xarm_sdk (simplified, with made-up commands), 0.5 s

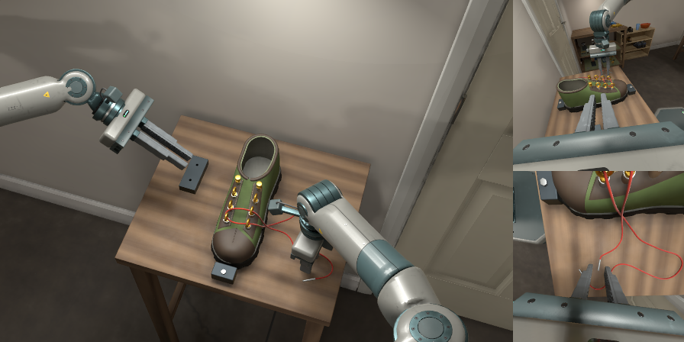R 642 -202 13, 0 0 -100, 100 2 0, 28. L 658 115 164, 7 -86 -50, -100 -9 0, 13. Base. Camera 96 -354 1279, 47 24 -85, 47 -88 1
right.set_servo_cartesian([641.8, -201.6, 13.2, -179.9, 0.1, 90.9])
right.set_gripper_position(187)
left.set_servo_cartesian([658.4, 115.2, 164.1, 179.9, -59.9, -85.0])
left.set_gripper_position(89)
base.move(0.0, 0.0, 0.0)

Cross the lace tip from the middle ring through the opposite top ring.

right.set_servo_cartesian([642.2, -185.7, 14.4, -179.8, 0.1, 83.4])
right.set_gripper_position(208)
left.set_servo_cartesian([658.3, 115.1, 164.2, 179.9, -59.9, -84.9])
base.move(0.2, 0.0, 0.0)
